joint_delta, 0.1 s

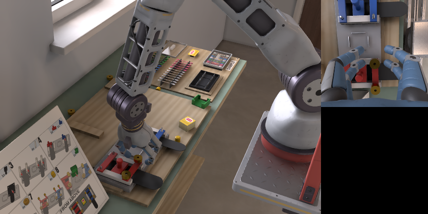R joints -28 43 124 -41 30 -114, 647 112 77, 0 -37 -93, -100 0 0, 44, tips 18 -30 147, 18 30 146, -18 30 146, -18 -30 147. Torso joints 462. Camera 245 1003 899, 30 -77 -56, -91 -40 6

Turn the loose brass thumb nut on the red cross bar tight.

R502494503505498499501t500500500i500501500m500501500r500500500
